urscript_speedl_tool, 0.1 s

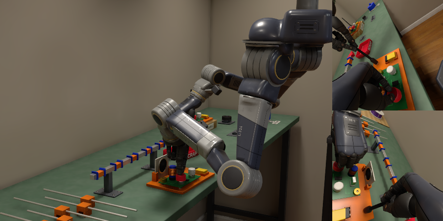R 63 394 1589, 0 100 0, -96 0 -29, 0, tips 9 41 125, 21 53 127, 6 44 70, -9 40 63, -22 40 57. L 51 466 1418, 0 100 1, -30 1 -95, 0, tips 15 -38 124, 16 -57 125, 7 -44 74, -10 -41 66, -22 -39 60. Base. Camera 533, 0 19 98, 100 -1 0

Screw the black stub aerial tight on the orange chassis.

speedl(in_tool([0.000, 0.000, 0.000, 0.00, 0.00, 0.00]), a=5) # right
rq_move(255) # right
set_thumb([0.001, 0.013, -0.008]) # right
set_index([-0.008, -0.017, -0.015]) # right
set_middle([0.000, 0.000, 0.000]) # right
set_ring([0.000, 0.000, 0.000]) # right
set_little([0.000, 0.000, 0.000]) # right
speedl(in_tool([0.000, 0.000, 0.000, 0.00, 0.00, 0.00]), a=5) # left
rq_move(239) # left
set_thumb([0.000, 0.000, 0.000]) # left
set_index([0.000, 0.000, 0.000]) # left
set_middle([0.000, 0.000, 0.000]) # left
set_ring([0.000, 0.000, 0.000]) # left
set_little([0.000, 0.000, 0.000]) # left
set_base([0.000, 0.000, 0.00])
